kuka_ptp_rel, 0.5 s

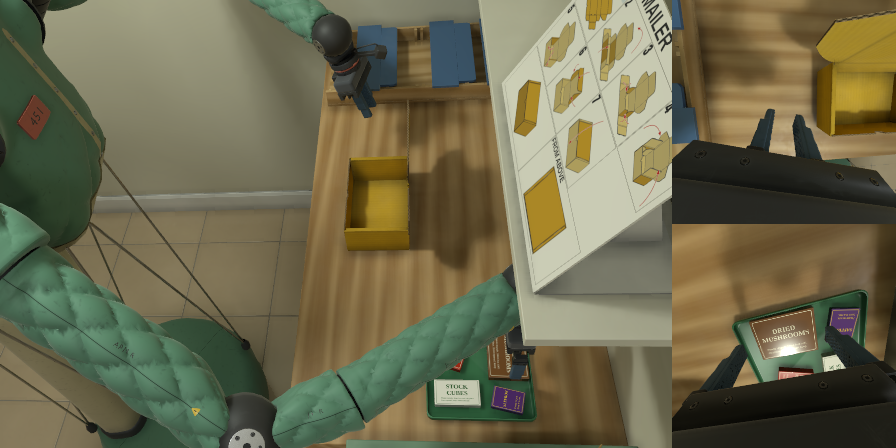R joints 45 30 -46 71 49 -91 35, 901 -304 59, 0 0 -100, -17 -98 0, 110. L joints 49 61 -70 115 56 -66 32, 704 308 146, 30 -13 -94, -39 -92 1, 27. Torso joints 859. Base. Camera 649 -811 1161, -4 61 -79, 99 -8 -12

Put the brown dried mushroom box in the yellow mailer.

R: PTP_REL {A1 -0.19, A2 -0.19, A3 -0.05, A4 -0.57, A5 -0.19, A6 0.52, A7 -0.27}
